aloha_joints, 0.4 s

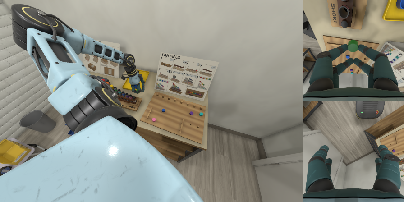R joints -12 123 35 119 128 -90 -47, 365 -263 406, 0 0 -100, 0 100 0, 112, tips 19 -66 131, 19 66 131, -19 66 131, -19 -66 131. L joints 22 116 -57 111 -59 43 26, 330 481 156, 17 -20 -96, 78 63 1, 19, tips 18 17 131, 19 -19 131, -19 -6 127, -19 7 127. Torso joints 727. Base. Head 52 53. Camera 98 59 659, 37 48 -80, 79 -61 0
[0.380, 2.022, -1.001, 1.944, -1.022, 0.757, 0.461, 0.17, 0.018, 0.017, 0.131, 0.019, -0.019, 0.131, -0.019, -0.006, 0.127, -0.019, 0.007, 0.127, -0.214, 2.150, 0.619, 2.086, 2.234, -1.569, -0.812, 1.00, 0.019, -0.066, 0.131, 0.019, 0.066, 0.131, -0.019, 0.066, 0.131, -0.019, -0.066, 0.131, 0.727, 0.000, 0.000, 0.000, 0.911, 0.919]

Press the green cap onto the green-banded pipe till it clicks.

[0.581, 2.165, -1.318, 1.765, -0.771, 0.916, -0.113, 0.04, 0.018, 0.006, 0.127, 0.019, -0.003, 0.125, -0.019, -0.004, 0.126, -0.019, 0.005, 0.126, -0.216, 2.153, 0.619, 2.084, 2.234, -1.568, -0.813, 1.00, 0.019, -0.066, 0.131, 0.019, 0.066, 0.131, -0.019, 0.066, 0.131, -0.019, -0.066, 0.131, 0.727, 0.000, 0.000, 0.000, 0.910, 0.920]
